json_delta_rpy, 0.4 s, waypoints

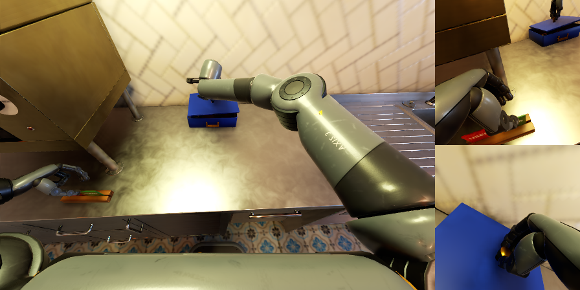R 789 24 1032, 9 -2 -100, 99 -12 9, 14, tips 16 31 123, 25 63 125, 6 60 124, -13 56 121. L 321 455 1012, 3 -41 -91, -100 -6 0, 30, tips 17 -23 124, 26 -70 124, 6 -70 124, -13 -40 67. Base. Head 0 52. Camera 126 0 1466, 62 0 -78, 0 -100 0

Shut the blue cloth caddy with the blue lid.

{"right": {"position": {"x": 4.6, "y": 3.6, "z": -13.5}, "rotation": {"roll": 1.3, "pitch": -0.9, "yaw": -2.3}, "grip": 0.00, "thumb": {"thumb_x": 5.2, "thumb_y": 30.0, "thumb_z": -12.2}, "index": {"index_x": -2.0, "index_y": -19.8, "index_z": -7.4}, "middle": {"middle_x": 0.0, "middle_y": -8.7, "middle_z": -4.0}, "ring": {"ring_x": -0.4, "ring_y": -0.9, "ring_z": 0.1}}, "left": {"position": {"x": -0.4, "y": -0.1, "z": 0.4}, "thumb": {"thumb_x": 0.1, "thumb_y": 0.0, "thumb_z": 0.0}, "index": {"index_x": -0.3, "index_y": -0.1, "index_z": 0.0}, "ring": {"ring_x": -0.2, "ring_y": 0.0, "ring_z": 0.1}}}
